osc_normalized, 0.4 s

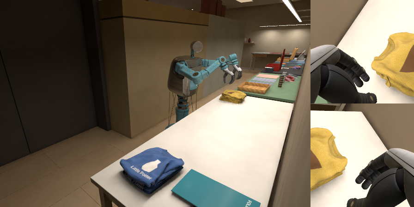R 560 -128 1012, -10 -4 -99, 93 34 -10, 30, tips 15 24 124, 21 69 126, 4 69 126. L 560 136 1013, -10 4 -99, -93 34 10, 24, tips 15 -28 125, 21 -66 126, 4 -66 125. Base. Camera 1091 -1867 1413, -60 72 -34, 77 63 -1

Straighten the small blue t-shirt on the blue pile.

[0.000, 0.000, 0.000, 0.000, 0.000, 0.000, 0.37, 0.000, 0.000, 0.000, 0.000, 0.000, 0.000, 0.000, 0.000, 0.000, 0.000, 0.000, 0.000, 0.000, 0.000, 0.000, 0.51, 0.000, 0.000, 0.000, 0.000, 0.000, 0.000, 0.000, 0.000, 0.000, -0.012, -0.193, 0.000]
